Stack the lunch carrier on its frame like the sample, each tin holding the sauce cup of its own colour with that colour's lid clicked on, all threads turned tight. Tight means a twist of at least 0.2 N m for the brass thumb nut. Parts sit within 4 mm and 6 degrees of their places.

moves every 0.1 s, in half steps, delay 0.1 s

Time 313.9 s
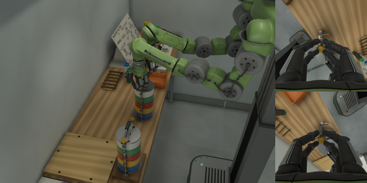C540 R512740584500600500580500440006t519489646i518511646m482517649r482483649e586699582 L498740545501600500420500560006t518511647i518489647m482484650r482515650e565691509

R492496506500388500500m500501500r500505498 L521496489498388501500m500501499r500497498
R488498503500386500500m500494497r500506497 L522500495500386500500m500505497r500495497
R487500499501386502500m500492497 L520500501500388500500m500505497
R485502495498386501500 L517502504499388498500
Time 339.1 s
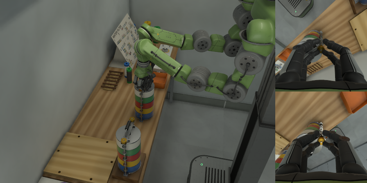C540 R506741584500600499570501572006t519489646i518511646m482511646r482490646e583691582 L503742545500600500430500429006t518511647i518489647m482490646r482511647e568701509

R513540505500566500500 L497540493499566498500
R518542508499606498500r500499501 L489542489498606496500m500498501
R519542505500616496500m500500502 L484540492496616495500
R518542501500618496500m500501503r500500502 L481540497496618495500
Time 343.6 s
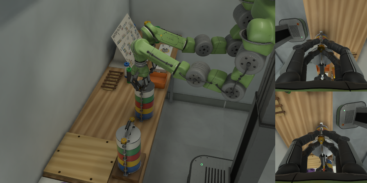C540 R511740585500600500594500465006t519489646i518511647m482511647r482489647e586698583 L499741544500600500406500535006t518511647i518489647m482489647r482511647e566694509

R502496499500546500500t500494500i500506500m500505500r500494500 L504500498500494500500
R499492498500592500500t500489500i500511500m500511500r500489500 L506500498500490500500
R497492499501608502500t500487500i500513500m500513500r500487500e487504501 L506500498500488500500
R497496499500608500500t500492500e492496501 L504500498500488500500
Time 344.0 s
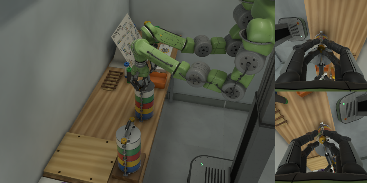C540 R511739585500600500570500429021t519481647i518518646m482518647r482482647e585699583 L499741544500600500405500531006t518511647i518489647m482489647r482511647e566695509

R500500500500610500500e490496502 L504502498
R498500501500610500500e492496501 L502504499
R497498499500610500500e494494500 L502512499
R497498499500610500500 L502518499
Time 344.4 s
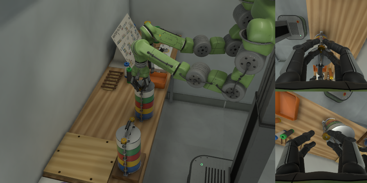C540 R510739585500600500496500400034t519475647i518525647m482525647r482475647e584698583 L499742544500600500404500526006t518511647i518489647m482489647r482510647e566695509

R498500501500610500500e490502502 L504528498500498500500r500501500
R496500502500610500500e494496500 L504536498
R494500500500610500500 L504536498497500499500r500502501
R492504501500602500500e492504501 L502536499
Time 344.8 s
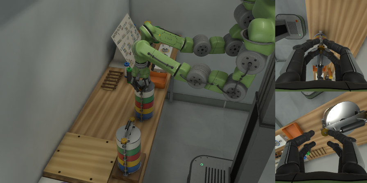C540 R510739585500600500424500436034t519475647i518525647m482525647r482475647e582699583 L499742544499600502403498526006t518511647i518489647m482489645r482511645e566697509

R493514503500564500500e498504501 Lm500500503r500501502
R496520502500522500500e504508500
R498524501 Lm500501503r500502503
R496520502 Lm500501503
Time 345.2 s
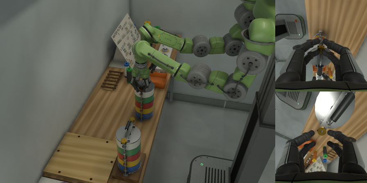C540 R509742585500600500405500470034t519475647i518525647m482525647r482475647e582701583 L499742544499600502403498526006t518511647i518489647m482488645r482510645e566697509

R496516502 Lr500502503
R496510502 Lm500501504
R496506502 Lr500503503
R496504502
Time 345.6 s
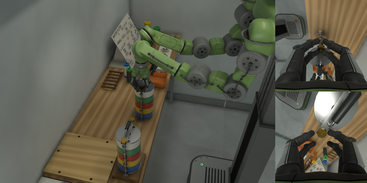C540 R509744585500600500405500469034t519475647i518525647m482525647r482475647e582702583 L499742544499600502403498526006t518511647i518489647m482489646r482510646e566696509

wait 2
Lr500503502
hold
R493504503
R489506505
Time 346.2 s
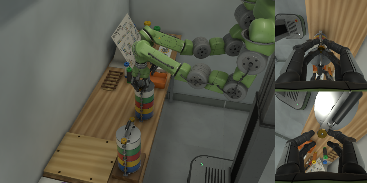C540 R509745585500600500405500469034t519475647i518525647m482525647r482475647e582702583 L499742544499600502403498526006t518511647i518489647m482490647r482511647e566696509

Lm500499503
hold
hold
R496502502500502500500t500503500i500497500m500496500r500503500 Lr500504502
Rt500508500i500492500m500491500r500509500
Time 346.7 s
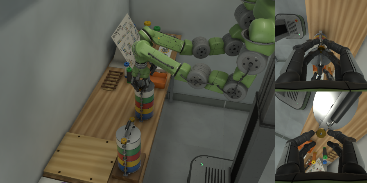C540 R508745585500600500405500469034t519475647i518525647m482525647r482475647e582702583 L499742544499600502403498526006t518511647i518489647m482490647r482511647e566696509

R494502502500504500500t500502499i500497499m500496499r500503499 Lm500498503
R494502502t500509497i500486495m500486495r500514495
R496502502499504498500t500499500i500499500m500496500r500504500
R496502502499504498500t500498501i500502501m500498501
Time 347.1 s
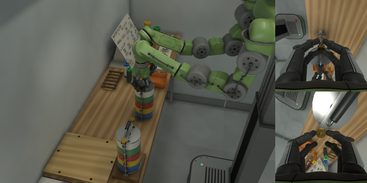C540 R508745585500600500404500472021t519481646i518519645m482514644r482486644e582702583 L499742544499600502403498526006t518511647i518489647m482490646r482511647e566696509

R497502503500506500500t500501500i500498500m500501501r500498501
R497502503500512500500t500511497i500484495m500487495r500513495
R501502502500538500500t500520492i500473488m500475488r500524488 Lm500497503
R505502502500568500500t500521490i500469484m500474485r500526485
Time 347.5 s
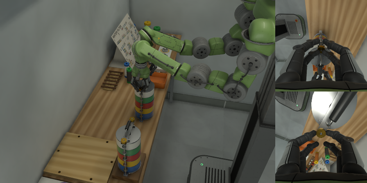C540 R509745585500600500402500481020t519482646i518518646m482508643r482492643e582703583 L499742544499600502403498526006t518511647i518489647m482490646r482511647e566696509

R509502501500582500500t500521490i500471485m500481489r500519489
R509502501500584500500t500522490i500469485m500480489r500520489 Lr500505502
R507502497500582500500 Lm500497503
R507502497500578500500
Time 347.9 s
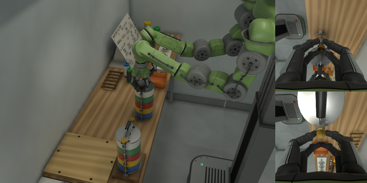C540 R511745585500600500408500539018t518483646i518517646m482505642r482494642e584707583 L499742544499600502403499526006t518511647i518489647m482489646r482511646e566696509

R502502499500550500500
R498502501
hold
hold
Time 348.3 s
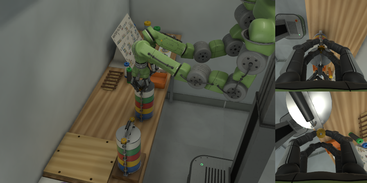C540 R513745584500600501424499564018t518483646i518517646m482505642r482494642e584709582 L499742544499600502403499526006t518511647i518489647m482489646r482511646e566696509

R495502504499502498500t501516493i500476489m500485492r500516492
Rt500506498i500491497m500495498r500506498 Lm500496504
R496502502500502500500t500499500i500501500m500501500r500499500 Lr500505503
R496502502500496500500m500501500
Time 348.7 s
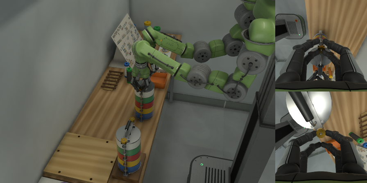C540 R512745584500600501424500565020t517482646i518518646m482506643r482493643e584709582 L499742544499600502403498526006t518511647i518489647m482489646r482511646e566696509

R492502506500464500500t500499500i500502500m500501500r500499500 Lr500506503
R486504508499430498500t500498500i500502500m500502500r500498500
R483504507499412498500t500495500i500505500m500507501r500493501
R483502505498408501500t501494500i500505500m500513502r500488502
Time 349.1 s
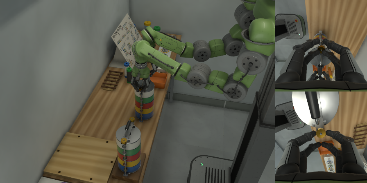C540 R511745585500600501404500526027t518479646i518521646m482509643r482490643e583706583 L499742544499600502403498526006t518511647i518489647m482489646r482511646e566696509

R482502503498410501500t501496500i500503500m500513503r500488503
R483502501500416500500t501500500m500510502r500491502 Lm500495504
R487502499500448500500
R494502500500482500500r500497501
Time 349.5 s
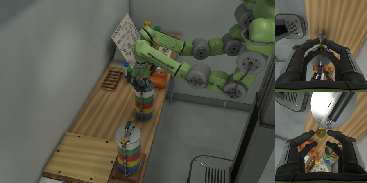C540 R508745585500600500404500471033t519476646i518524646m482522646r482478646e582704583 L499742544499600502403498526006t518511647i518489647m482489646r482511646e566696509

hold
Lr500507503
R496504502t500502500i500498500m500498500r500502500
Rt500507500i500492500m500496500r500505500
R496504502499502498500t500509500i500490500e502490499 Le505518502
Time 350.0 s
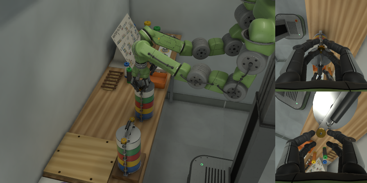C540 R508745585500600500405500470027t519479646i518522646m482521646r482479646e582704583 L499742544499600502403498526006t518511647i518489647m482489646r482511646e566696509

R496504502499504498500t500504500i500495500m500496500r500505500e502490499
R496504502500504500500t500498500i500501500m500496501r500505500e502496499 Le505518502
R496504502500504500500 Lm500494505
R496504502500504500500t500502500i500497499m500499500r500501500
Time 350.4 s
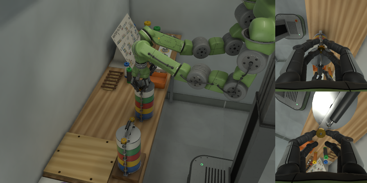C540 R508745585500600500404500472024t519480647i518520647m482517647r482484646e582702583 L499742544499600502403498526006t518511647i518489647m482489646r482511646e566697509

R497504503500506500500t500511497i500484495m500489495r500511495
R499504503500512500500t500519493i500473489m500478489r500522489
R502502504499538498500t500523489i500467483m500473485r500528485
R506502504499568498500i500467483m500481490r500519490
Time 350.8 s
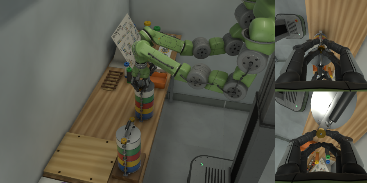C540 R509745585500600500401500487018t518483646i518517646m482506642r482495641e582703583 L499742544499600502403499526006t518511647i518489647m482490646r482511646e566697509

R509502501500582500500t500522490i500466483m500481490r500519490 Lr500507504
R508502499500582500500i500467483r500518490 Lm500493505
R507502497499582498500r500518490 Lr500508503
R507502497499578498500i500468485m500482491r500517491
